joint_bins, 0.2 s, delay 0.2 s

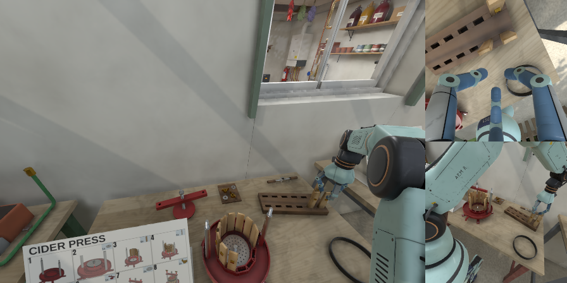R joints 42 28 79 7 66 112, 406 -373 185, 0 -1 -100, -92 -39 1, 32, tips 0 -24 146, 20 12 146, -21 12 147. Torso joints 199. Base. Camera 65 194 693, 85 -16 -50, -18 -98 0

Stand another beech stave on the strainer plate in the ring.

129 140 111 127 132 165 57 128 128 128 128 128 128 128 128 128 128 128 128 128
